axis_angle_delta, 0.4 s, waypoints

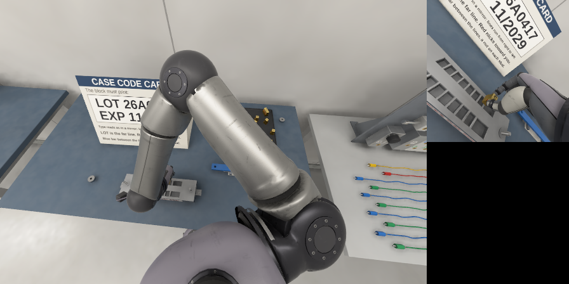R 342 57 78, 0 0 -100, 86 -51 0, 3, tips 13 27 105, 13 48 106, 5 37 55, -8 35 48. Base. Head -25 59. Camera 112 -28 645, 46 -21 -86, -42 -91 0

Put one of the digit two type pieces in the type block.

position: 0.2 -0.1 -0.8; rotation: -0.71 -0.57 0.41 1.2; gripper: 0.0; thumb: 0.1 0.9 -0.3; index: 0.1 -0.8 -0.3; middle: 0.0 0.0 0.0; ring: 0.0 0.0 0.0
base: 0.0 0.0 0.0
